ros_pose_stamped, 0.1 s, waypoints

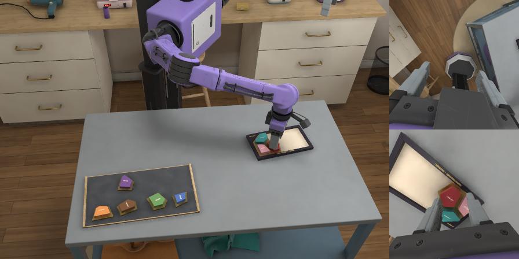R 585 -295 60, 1 0 -100, 12 -99 0, 49. L 552 212 340, 0 0 -100, 1 -100 0, 94. Base. Camera 821 -1257 1078, -36 60 -71, 86 51 0
right_pose: {position: {x: 0.5854, y: -0.2949, z: 0.0602}, orientation: {x: -0.998, y: -0.060, z: -0.004, w: 0.000}}
right_gripper: {position: 0.0487}
left_pose: {position: {x: 0.5516, y: 0.2117, z: 0.3399}, orientation: {x: 1.000, y: 0.004, z: 0.002, w: 0.000}}
left_gripper: {position: 0.0940}
base: {forward: 0.0000, left: 0.0000, turn_left: 0.000}

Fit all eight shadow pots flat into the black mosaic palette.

right_pose: {position: {x: 0.5157, y: -0.3731, z: 0.0672}, orientation: {x: -0.998, y: 0.061, z: -0.003, w: 0.002}}
left_pose: {position: {x: 0.5517, y: 0.2112, z: 0.3407}, orientation: {x: 1.000, y: 0.004, z: 0.001, w: 0.000}}
